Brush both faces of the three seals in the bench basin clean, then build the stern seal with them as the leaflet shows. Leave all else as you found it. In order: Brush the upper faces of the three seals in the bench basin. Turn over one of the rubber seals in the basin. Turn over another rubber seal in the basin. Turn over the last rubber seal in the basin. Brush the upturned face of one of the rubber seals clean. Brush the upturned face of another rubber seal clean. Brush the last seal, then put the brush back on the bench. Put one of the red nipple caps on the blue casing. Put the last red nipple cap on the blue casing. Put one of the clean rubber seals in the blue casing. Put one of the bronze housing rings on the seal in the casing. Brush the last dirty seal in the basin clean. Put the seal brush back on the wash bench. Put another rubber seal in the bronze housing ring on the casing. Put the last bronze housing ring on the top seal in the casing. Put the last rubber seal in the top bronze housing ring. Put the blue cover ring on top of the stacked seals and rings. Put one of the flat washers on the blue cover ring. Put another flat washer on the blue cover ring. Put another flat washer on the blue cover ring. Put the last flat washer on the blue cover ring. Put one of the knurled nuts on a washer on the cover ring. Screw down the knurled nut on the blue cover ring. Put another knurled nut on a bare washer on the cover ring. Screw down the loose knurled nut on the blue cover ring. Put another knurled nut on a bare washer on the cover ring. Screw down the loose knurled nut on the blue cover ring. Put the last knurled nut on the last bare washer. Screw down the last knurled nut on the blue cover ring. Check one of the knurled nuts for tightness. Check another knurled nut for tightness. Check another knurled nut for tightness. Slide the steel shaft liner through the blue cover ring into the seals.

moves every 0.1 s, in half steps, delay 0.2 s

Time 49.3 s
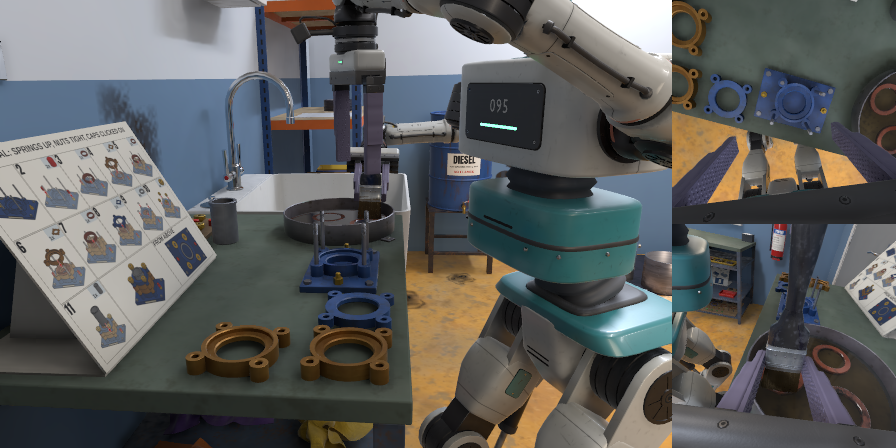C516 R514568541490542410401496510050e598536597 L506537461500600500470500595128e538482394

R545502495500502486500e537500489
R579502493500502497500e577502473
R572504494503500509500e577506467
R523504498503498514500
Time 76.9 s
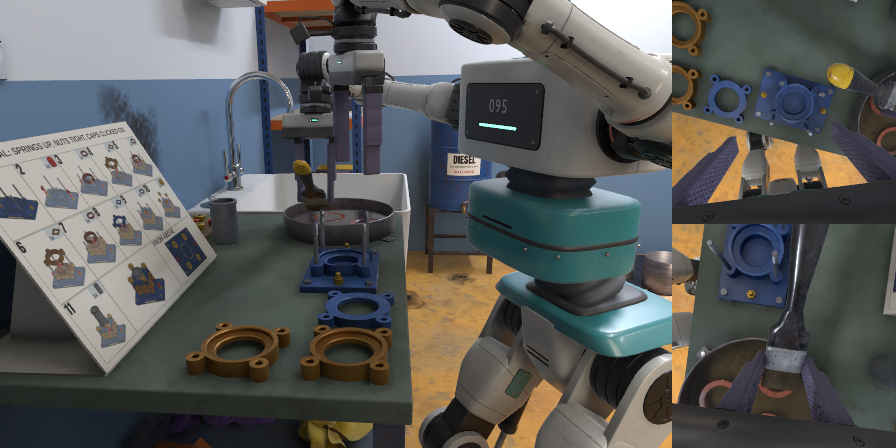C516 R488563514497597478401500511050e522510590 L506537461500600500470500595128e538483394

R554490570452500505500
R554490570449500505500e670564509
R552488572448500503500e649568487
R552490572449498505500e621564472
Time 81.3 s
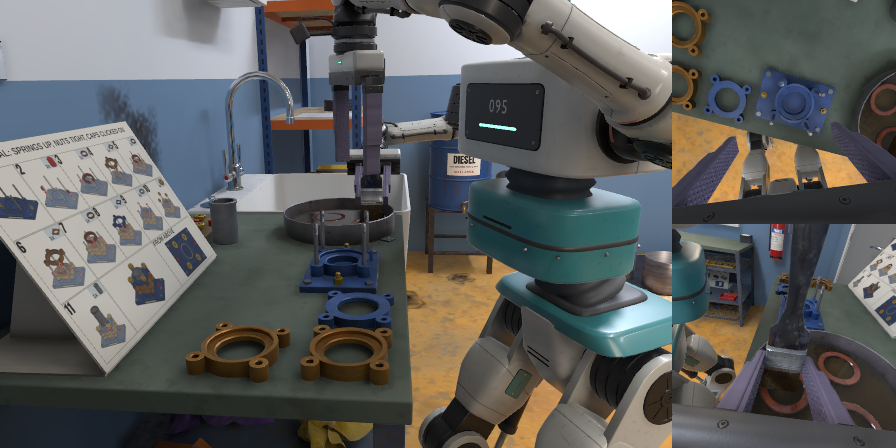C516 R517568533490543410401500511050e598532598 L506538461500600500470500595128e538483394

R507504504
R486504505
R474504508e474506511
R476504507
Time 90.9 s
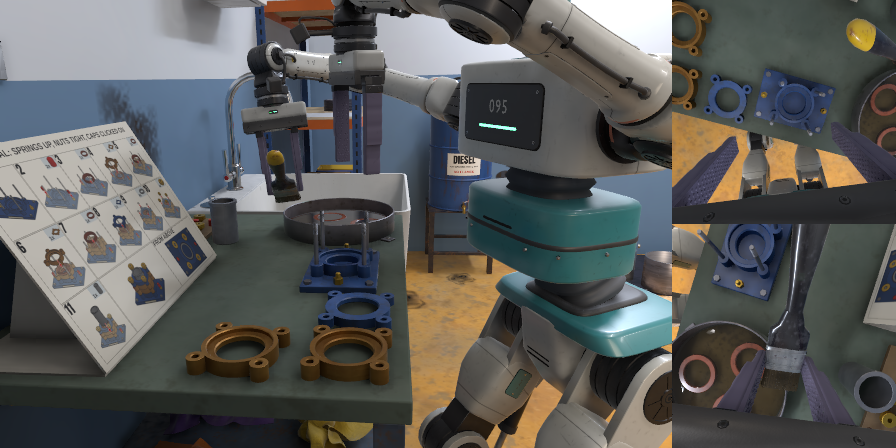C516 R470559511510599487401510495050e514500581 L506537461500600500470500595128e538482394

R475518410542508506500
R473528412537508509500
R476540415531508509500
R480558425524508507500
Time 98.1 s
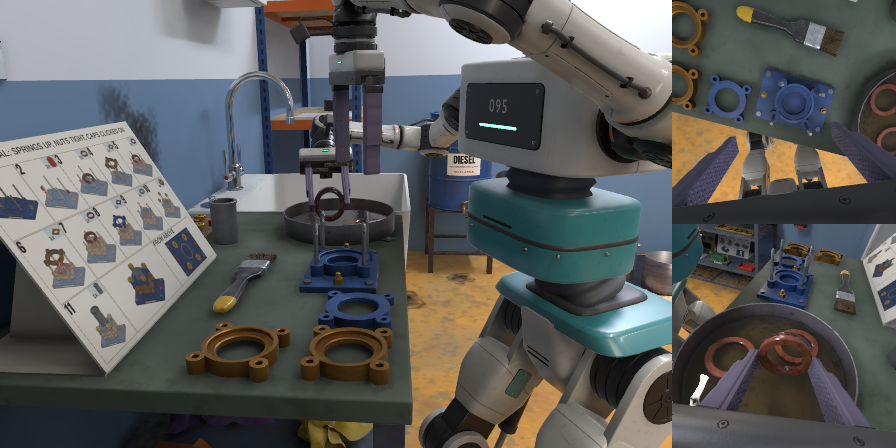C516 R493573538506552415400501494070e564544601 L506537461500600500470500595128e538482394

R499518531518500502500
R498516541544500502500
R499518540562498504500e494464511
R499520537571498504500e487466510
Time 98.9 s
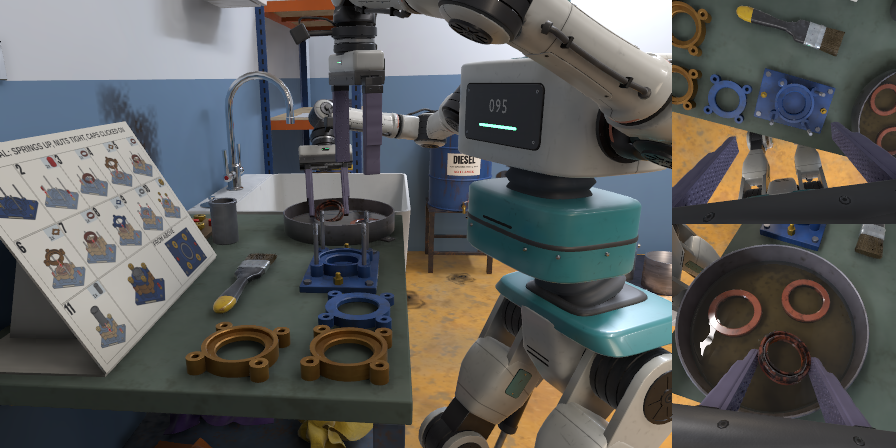C516 R493581550504588453400501493069e562537603 L506537461500600500470500595128e538482394

R498508507542500504500
hold
hold
hold
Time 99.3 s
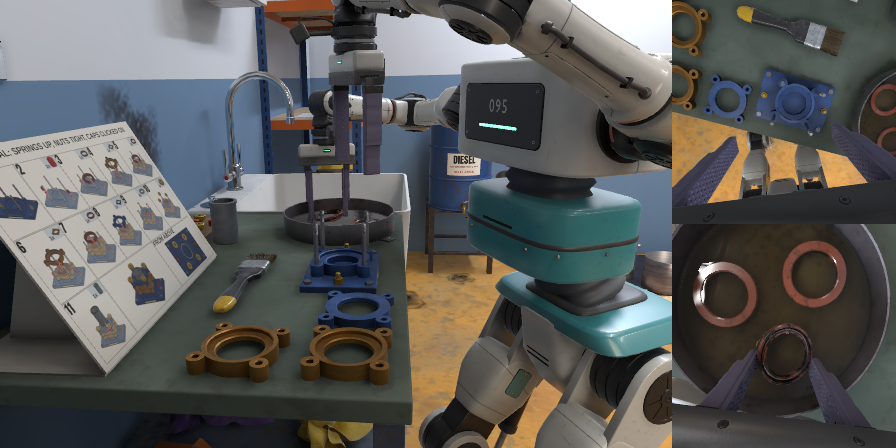C516 R492583552500600492400499494070e551527603 L506538461500600500470500595128e538482394

R500502500500500500517
hold
hold
hold
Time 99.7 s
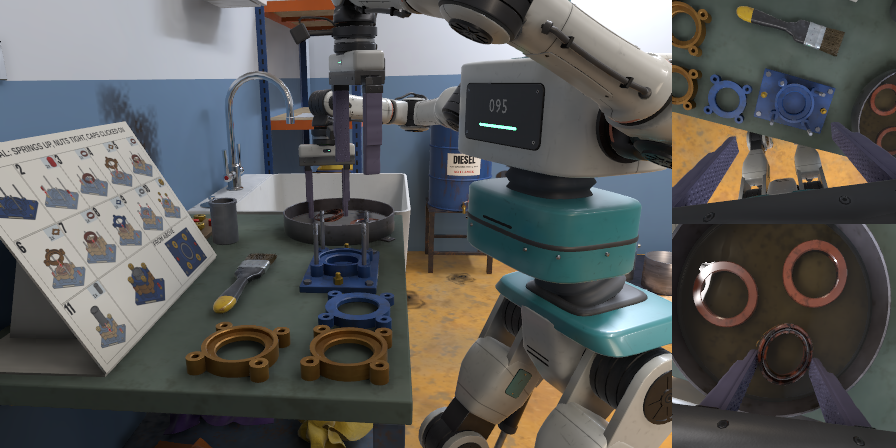C516 R492583552500600491400499494070e551527603 L506537461500600500470500595128e538482394

hold
hold
hold
hold
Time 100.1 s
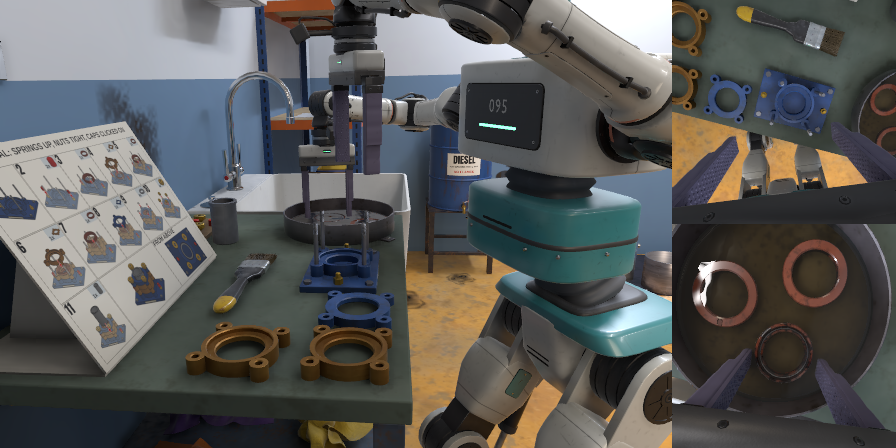C516 R492584552500600491400499494087e551527603 L506537461500600500470500595128e538482394

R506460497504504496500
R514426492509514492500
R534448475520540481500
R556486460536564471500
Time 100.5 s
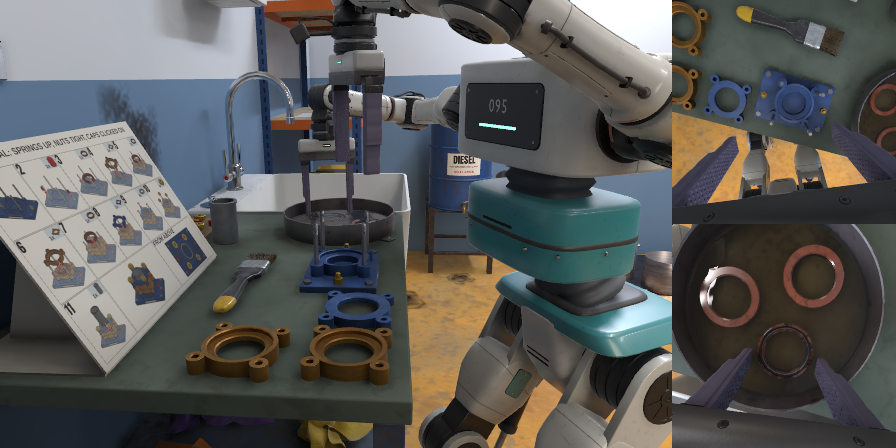C516 R493578551502600493400501496087e549526603 L506537461500600500470500595128e538482394

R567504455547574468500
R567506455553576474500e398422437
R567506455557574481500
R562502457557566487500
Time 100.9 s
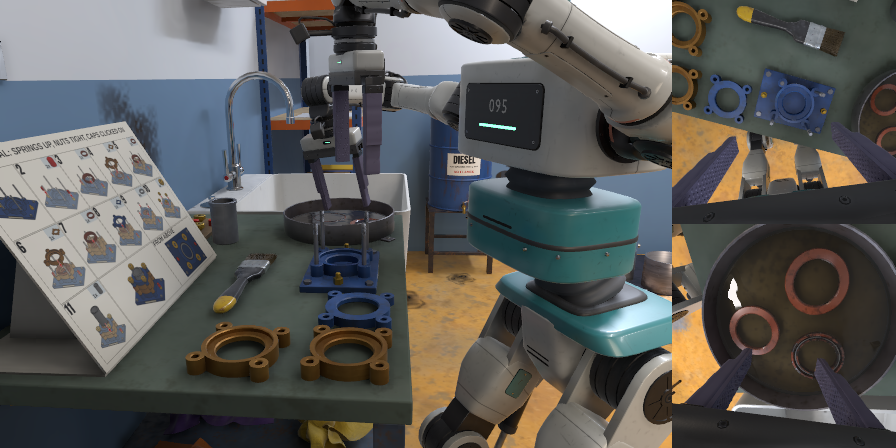C516 R505574543524596516412514545087e533512597 L506538461500600500470500595128e538482394

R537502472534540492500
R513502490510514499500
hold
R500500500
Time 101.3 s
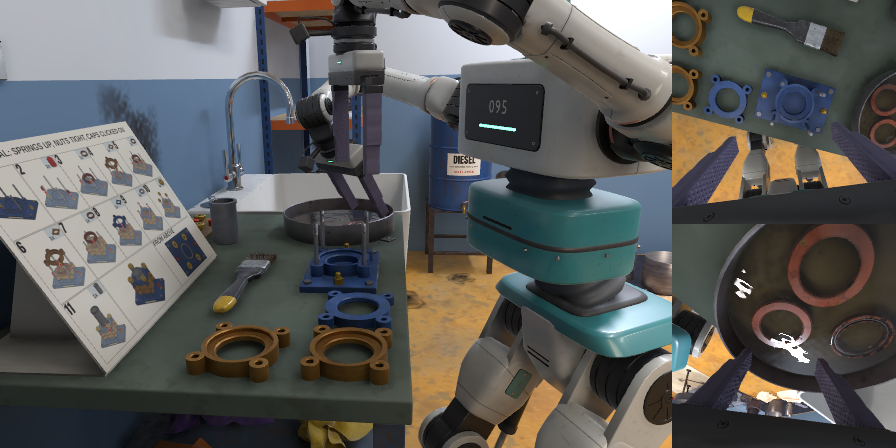C516 R515575536541585534437500578087e514501581 L506537461500600500470500595128e538483394

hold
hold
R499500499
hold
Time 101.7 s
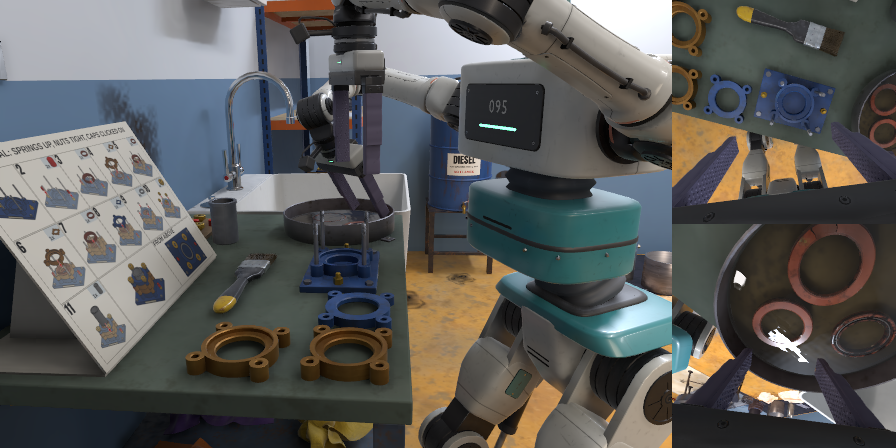C516 R516575536541585533437500578087e515501581 L506537461500600500470500595128e538483394

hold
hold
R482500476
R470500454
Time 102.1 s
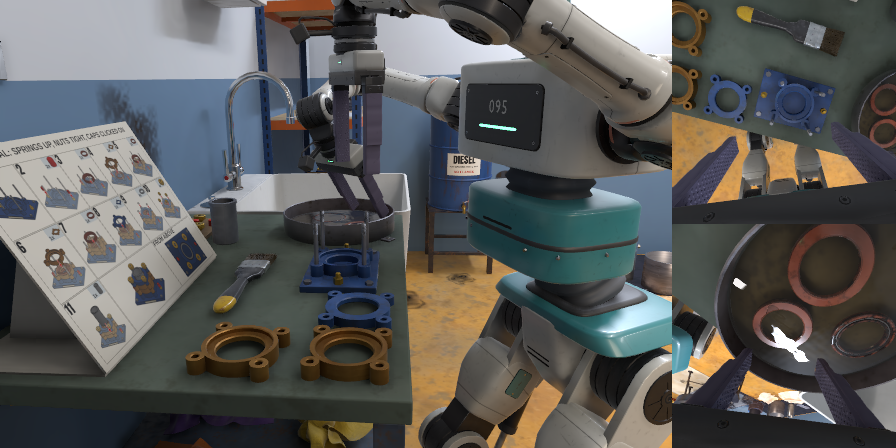C516 R516575535541585533437500578087e514501581 L506537461500600500470500595128e538483394

R478500466
hold
hold
hold
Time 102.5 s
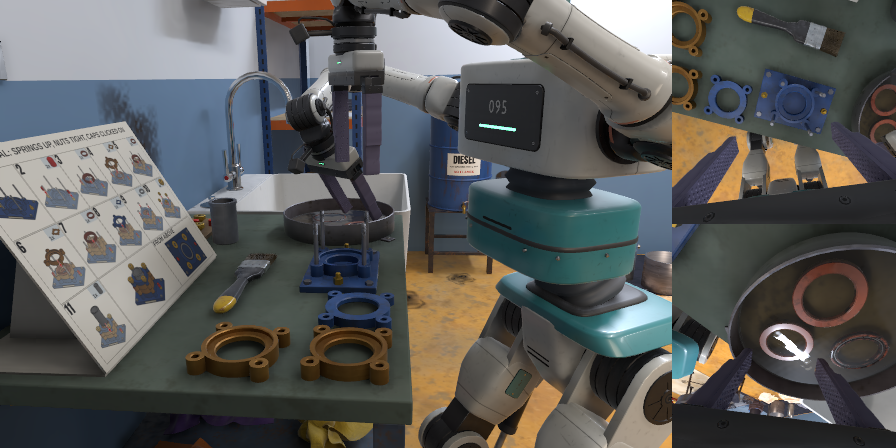C516 R511575529541585534437500578087e509499574 L506538461500600500470500595128e538483394

R500526500
R501548501
R500538503
R500516500
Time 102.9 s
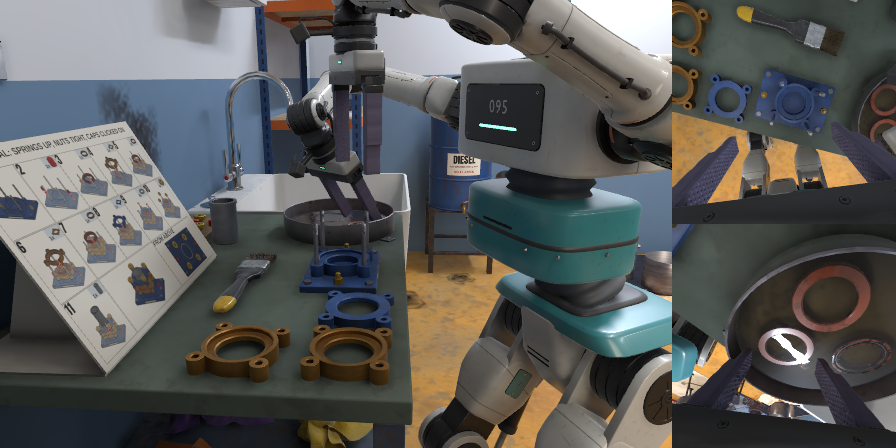C516 R511577529541585533437500578087e509500574 L506537461500600500470500595128e538483394

R500504500500500500500
R500502500
hold
R500500500500500500482
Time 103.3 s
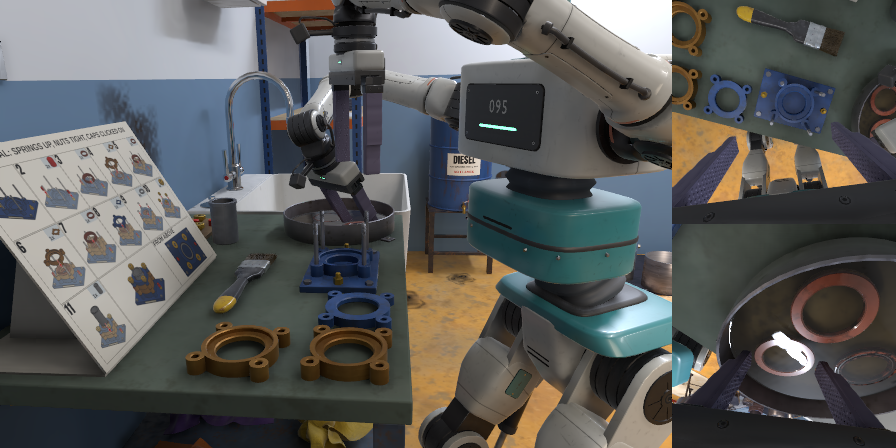C516 R511582529541585533437500578087e508502574 L506537461500600500470500595128e538483394

hold
hold
hold
hold
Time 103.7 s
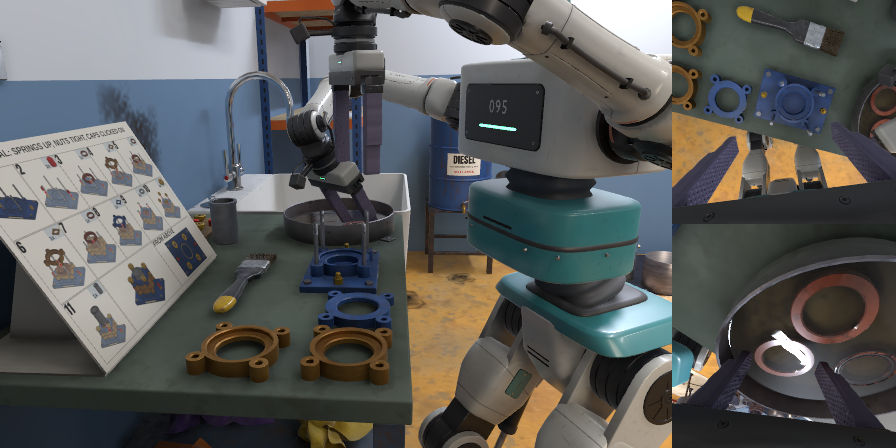C516 R511582529541585533437500578087e508502574 L506537461500600500470500595128e538483394

hold
hold
hold
hold
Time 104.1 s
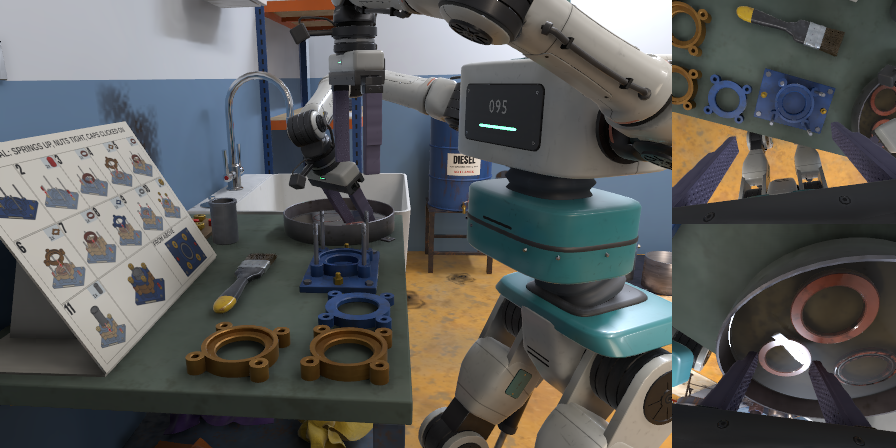C516 R511582529541585533437500578070e508502574 L506537461500600500470500595128e538483394

hold
hold
hold
R492478500481486518500
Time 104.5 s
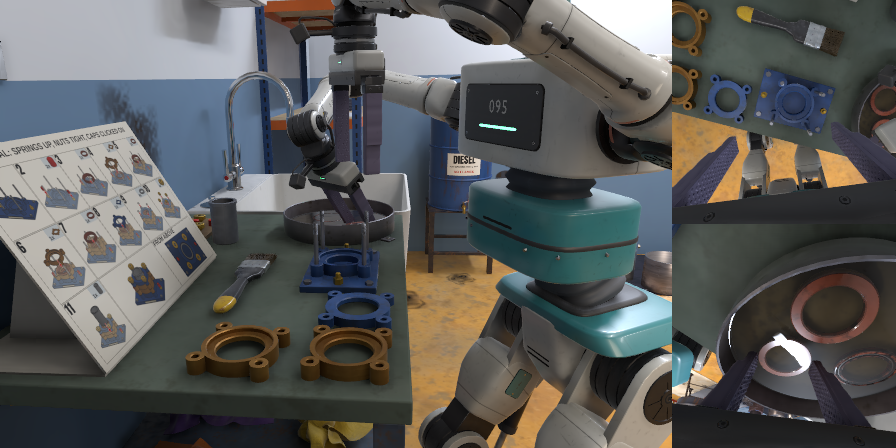C516 R511582529541585533437500578070e508502574 L506537461500600500470500595128e538483394

R483460500461470535500
R484464501455456537500
R486480500456448532500
R487488496454446525500
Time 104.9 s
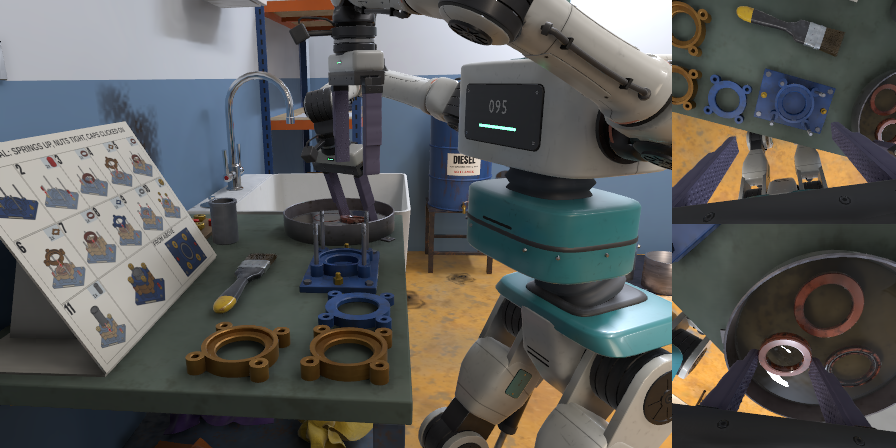C516 R509577529522595521425502567070e516502583 L506537461500600500470500595128e538483394

R492488494452446522500
R499490493447448520500
R504492490443452516500e627612528
R512492489436460512500
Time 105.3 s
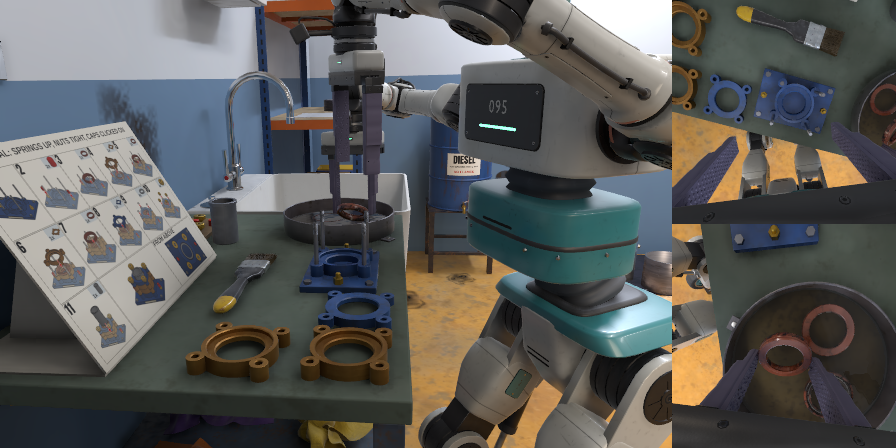C516 R507574528499599488404502529070e539517600 L506537461500600500470500595128e538483394

R517494486431466506500
R521498488428474503500e599588473
R521504488428482500500e581582463
R519512490435492499500e566568462
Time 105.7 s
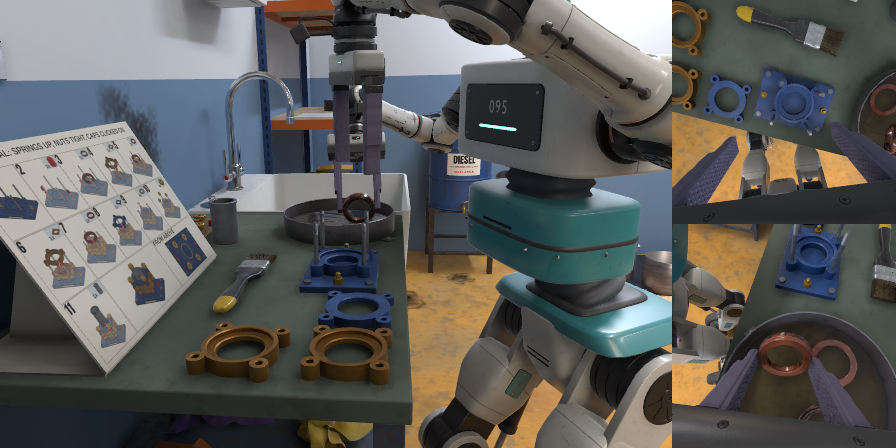C516 R510572526501581441400501500070e567541602 L506537461500600500470500595128e538483394

R514520497449498499500e551538473
R507520513e524496496
R501516530503500500500
R498514538516500499500
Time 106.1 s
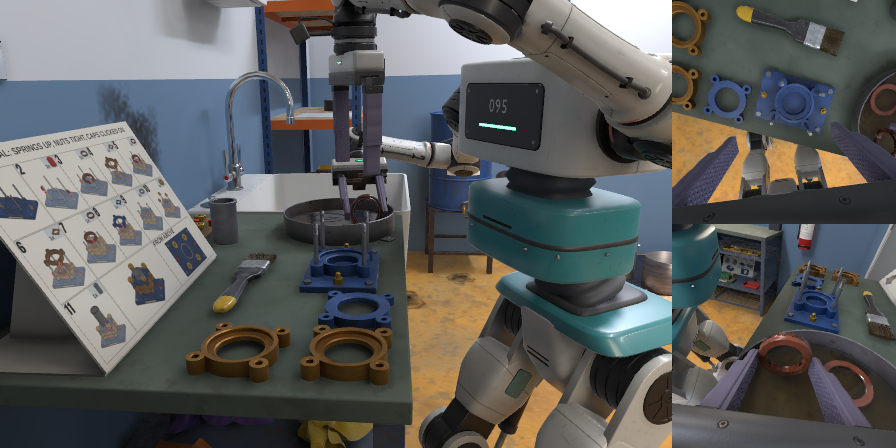C516 R513575525505547412400500494070e582555595 L506537461500600500470500595128e538483394

R496516540523500500500
R498522532544498502500e486468517
R500522525568498504500e468452525
R498516516579500504500e450440532
